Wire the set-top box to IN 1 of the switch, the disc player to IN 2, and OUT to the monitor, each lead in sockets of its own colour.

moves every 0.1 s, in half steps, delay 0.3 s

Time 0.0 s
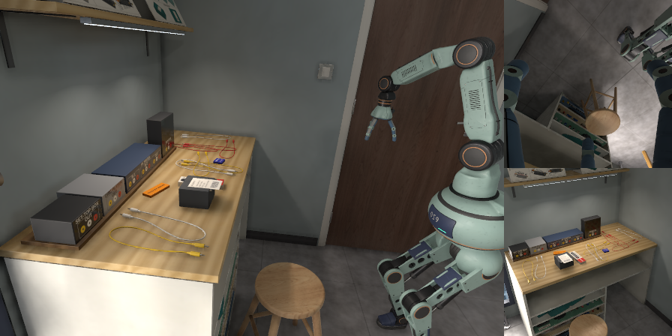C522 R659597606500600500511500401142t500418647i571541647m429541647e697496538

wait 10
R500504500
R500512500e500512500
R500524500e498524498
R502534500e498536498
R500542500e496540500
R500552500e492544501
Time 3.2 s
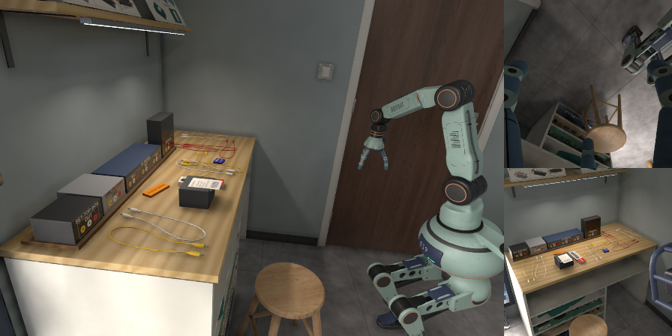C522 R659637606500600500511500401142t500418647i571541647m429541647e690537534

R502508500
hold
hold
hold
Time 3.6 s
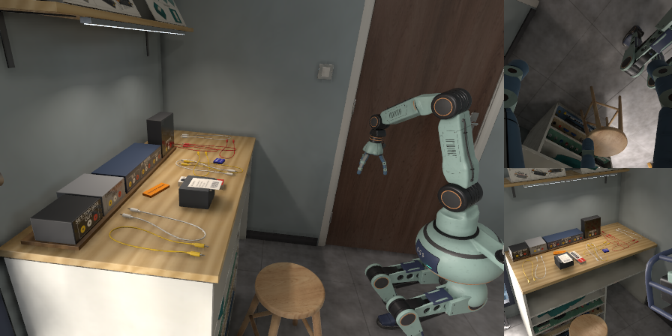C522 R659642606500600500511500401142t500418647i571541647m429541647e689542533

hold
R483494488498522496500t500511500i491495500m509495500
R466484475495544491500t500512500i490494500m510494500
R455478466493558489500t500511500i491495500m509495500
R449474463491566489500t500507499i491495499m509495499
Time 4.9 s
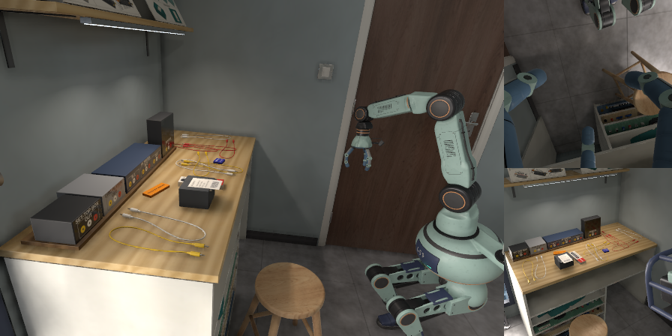C522 R638631589503598480422490439093t500441647i545526647m455526647e684544535

R451474461485570507500t500508500i489494488m511494488
R453474460487570509500t500511494i490494491m510494491
R451474459487570509500t500512490i490495495m510495495
R451474459489570511500t500512488i497499499m503499499
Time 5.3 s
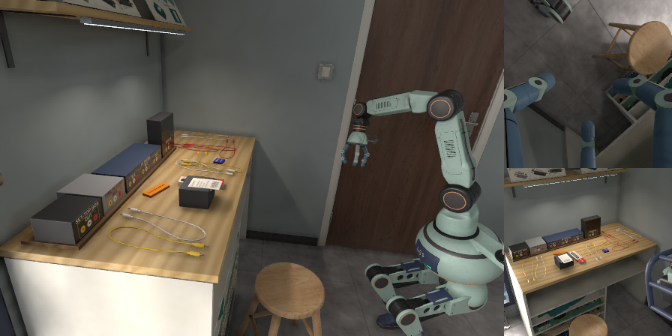C522 R625624580486595471401484496062t500452647i530517637m470517637e686543532

R451474459491570513500t500512491i496498500m504498500
R453474460491570513500t500509495
R452474458493570515500t500507498
R452474458497568516500t500502501
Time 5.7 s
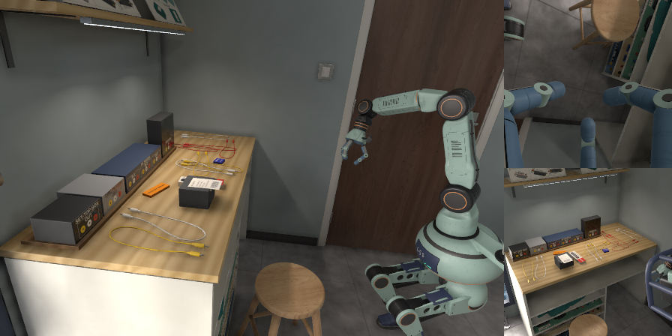C522 R615619572467591475411479542042t500466636i523514633m477514633e692540523

R455476460499564514500t500499501i492495495m508495495
R461478466499558512500t500496501i500499500m500499500
R476486480499534508500t500503499i501501501m499501501
R493494493500512504500i504502502m496502502
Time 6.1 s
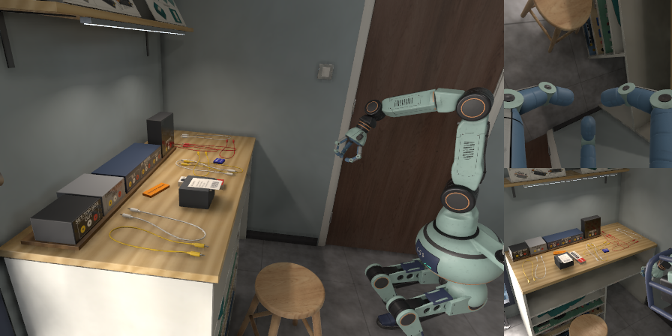C522 R602612562448585497452473583032t500473634i519511632m481511632e702538513

hold
hold
R488504477500496500500
R474506452500492500500
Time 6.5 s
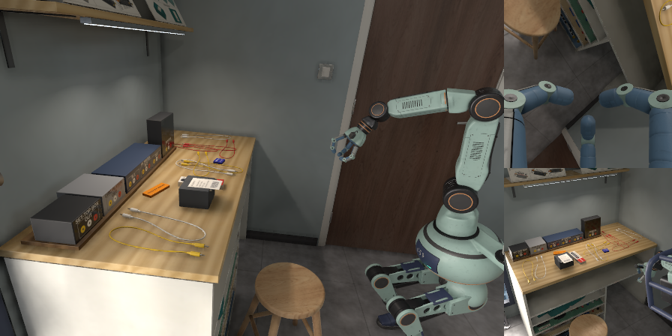C522 R599610560445583505467472590031t500475633i520512633m480512633e706537512

R464508436500488500500
R460510428500486500500
R459512424500486502500
R459510424500488502500
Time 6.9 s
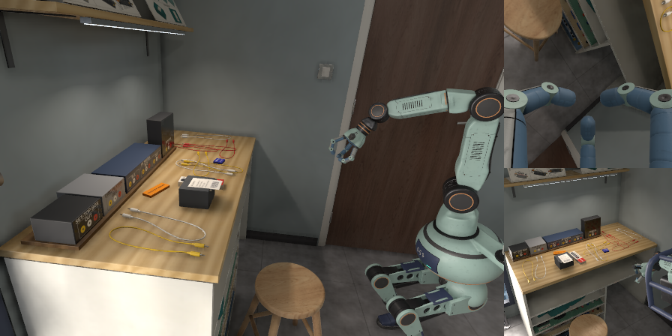C522 R594612551445583502462472588032t500476633i521512633m479512633e705537514

R460510426500488500500
R462510430500488500500
R469508441498490502500
R476504458498492502500
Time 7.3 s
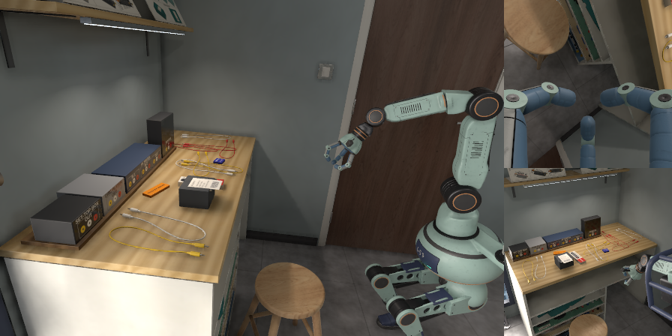C522 R585614534444583498454472584032t500476633i521512633m479512633e701538516

R488502477
R497502492500498500500
R500500500
hold
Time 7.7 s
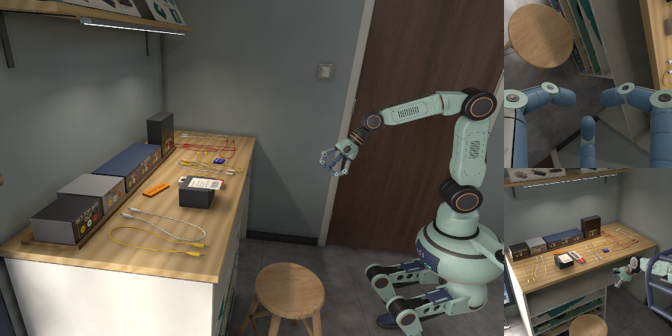C522 R580615525444583494450472582032t500476633i521512633m479512633e698538517

hold
B502498500
B505495499
B509492497
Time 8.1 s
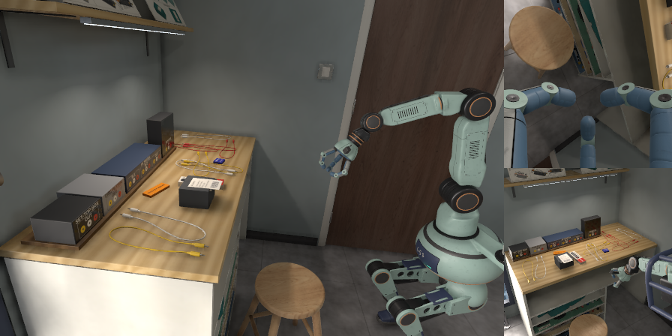C522 R580615524444583494449472581032t500476633i521512633m479512633e698538517

B513489496
B517485496
B521482495
B524479494
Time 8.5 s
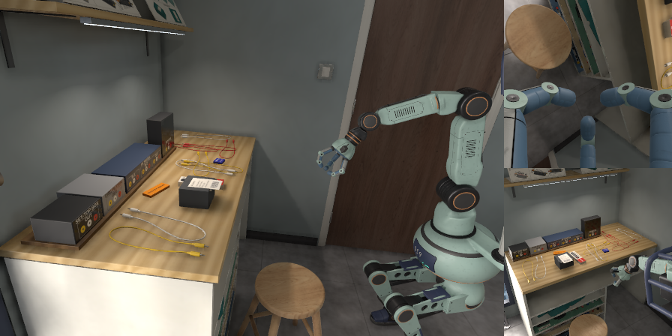C522 R576615528444583495450472582032t500476633i521512633m479512633e694538520

B526476493
B529473492
B532471492
B535469491
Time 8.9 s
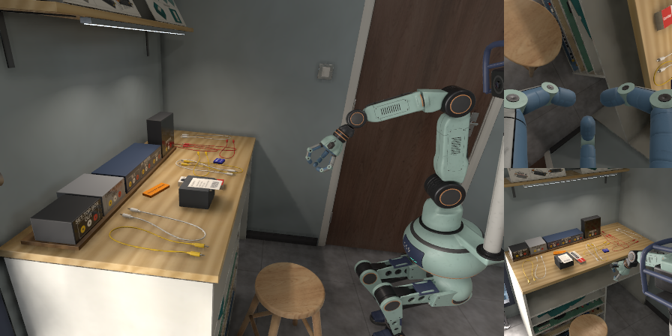C522 R565615538444583496451472583032t500476633i521512633m479512633e683538528

B537467490
B538465490
B540464490
B541463490
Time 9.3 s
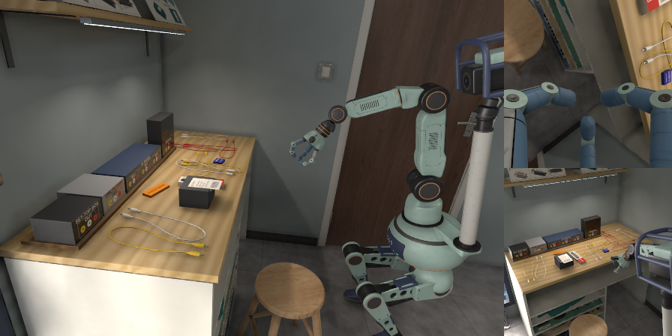C522 R549615555444583497454472584032t500476633i521512633m479512633e666538541

B542462489
B543461489
B544460488
B544460488
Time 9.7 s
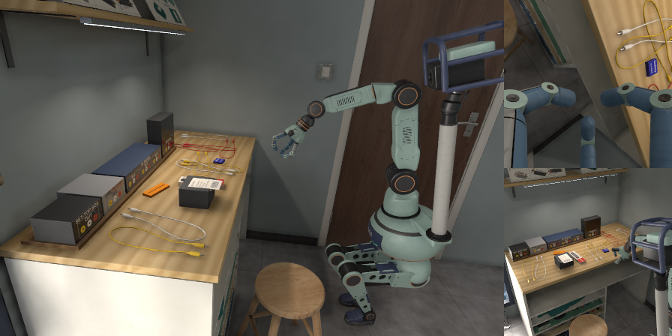C522 R531615574444583499456472585032t500476633i521512633m479512633e648538557

B542462489
B542462490
B541463490
B540464489
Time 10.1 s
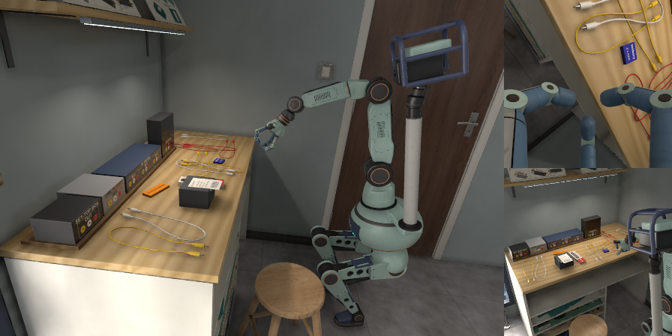C522 R512615596444583501459472587032t500476633i521512633m479512633e628538575

B538465490
B536467491
B534470491
B532472491
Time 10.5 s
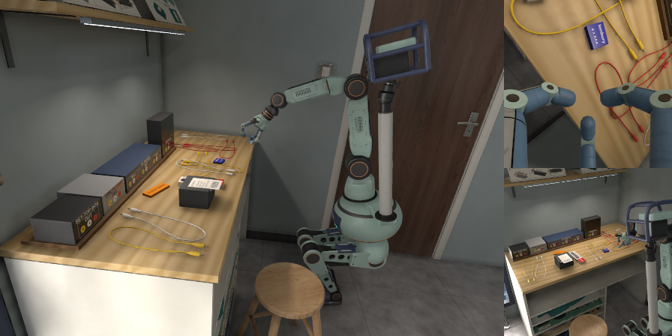C522 R496615617444583503462472588032t500476633i521512633m479512633e611538592

B529474492
B525477494
B522480495
B519483495
